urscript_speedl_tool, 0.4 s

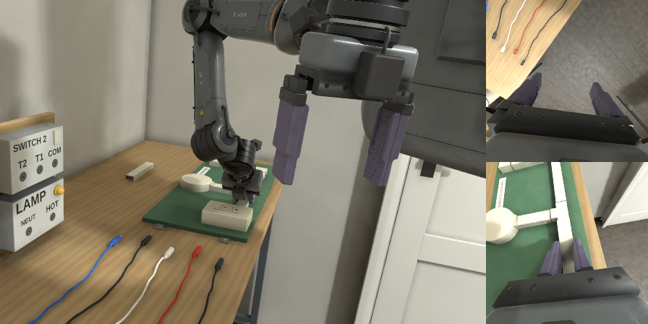R 55 415 1043, 15 71 68, 98 -1 -21, 25. L 102 117 389, -3 100 1, 95 2 32, 94. Base. Camera 451, 3 29 96, 99 -12 0

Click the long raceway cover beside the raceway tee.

speedl(in_tool([-0.018, 0.000, 0.023, 0.00, -0.09, 0.01]), a=5) # right
rq_move(208) # right
speedl(in_tool([0.000, 0.000, 0.000, 0.00, 0.00, 0.00]), a=5) # left
rq_move(0) # left
set_base([0.000, 0.000, 0.000])
